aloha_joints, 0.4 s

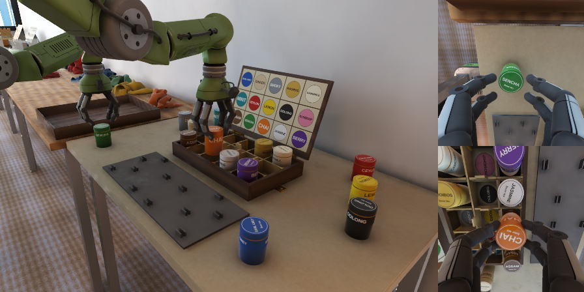R joints -20 28 17 48 142 114 -18, 582 -18 899, 0 0 -100, -100 0 0, 33, tips 19 -25 146, 18 24 146, -18 25 146, -18 -25 146. L joints 26 -4 13 95 131 133 -76, 400 355 874, 0 0 -100, 100 -1 0, 49, tips 19 33 146, 18 -32 147, -18 -33 146, -18 33 147. Torso joints 825. Base. Camera 93 -632 1189, 59 71 -39, 77 -63 1
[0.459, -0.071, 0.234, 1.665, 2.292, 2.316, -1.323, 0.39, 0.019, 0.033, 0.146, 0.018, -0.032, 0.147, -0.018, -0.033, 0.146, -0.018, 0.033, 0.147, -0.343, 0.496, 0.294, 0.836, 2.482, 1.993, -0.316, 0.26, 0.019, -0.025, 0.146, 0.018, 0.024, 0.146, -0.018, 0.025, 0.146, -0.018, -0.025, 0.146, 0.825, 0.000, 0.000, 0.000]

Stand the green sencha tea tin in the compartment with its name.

[0.461, -0.053, 0.176, 1.627, 2.378, 2.181, -1.238, 0.35, 0.019, 0.030, 0.146, 0.018, -0.028, 0.147, -0.018, -0.029, 0.146, -0.018, 0.029, 0.147, -0.343, 0.560, 0.181, 0.759, 2.572, 1.814, -0.228, 0.14, 0.018, -0.013, 0.143, 0.017, 0.010, 0.141, -0.019, 0.008, 0.141, -0.019, -0.010, 0.142, 0.826, 0.000, 0.000, 0.000]
